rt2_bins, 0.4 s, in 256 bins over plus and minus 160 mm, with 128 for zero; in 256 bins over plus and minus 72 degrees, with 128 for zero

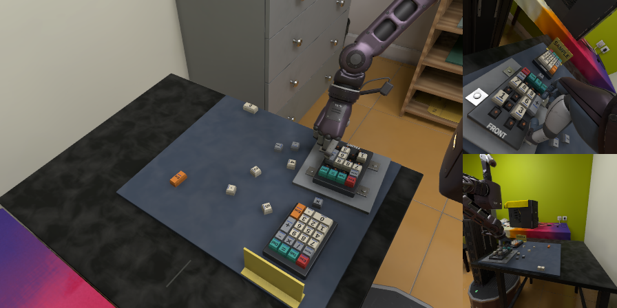R 312 -228 68, 1 -8 -100, -6 100 -8, 27, tips 14 12 91, 13 66 92, 6 37 61, -8 34 54, -18 33 49. Base. Camera 152 353 665, 43 -54 -72, -82 -56 -6

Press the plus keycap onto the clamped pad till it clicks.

0 129 118 129 123 128 128 171 128 128 128 128 128 128 128 128 128 128 128 129 128 128 128 128 128 128
